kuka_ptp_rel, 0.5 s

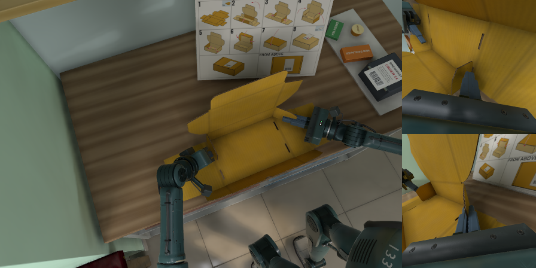R joints 22 40 -51 105 10 -12 -147, 518 -67 851, 73 65 -20, 66 -75 -2, 2. L joints 41 52 -41 91 94 -68 20, 515 226 866, 21 -63 -75, 7 78 -63, 0. Torso joints 367. Base. Camera 297 363 1793, 30 -15 -94, -44 -90 0

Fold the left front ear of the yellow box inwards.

R: GRIP(0.0)
L: PTP_REL {A1 0.93, A2 6.84, A3 -0.27, A4 -4.19, A5 4.65, A6 -10.41, A7 25.10}
L: GRIP(37.8)
